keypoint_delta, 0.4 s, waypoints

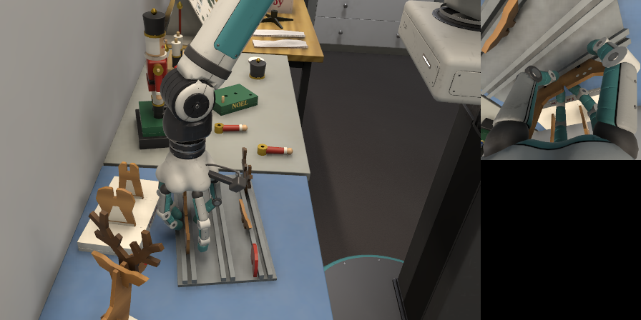R -62 593 666, 0 100 0, -99 -1 -14, 24, tips 0 -19 146, 70 -23 147, 12 16 146, -12 16 146, -70 -23 147. Base. Camera 637, 3 57 82, 100 -6 0

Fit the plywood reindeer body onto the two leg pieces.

R501509501503500499494499498t500499500i500500500m500500500r500500500l500500500
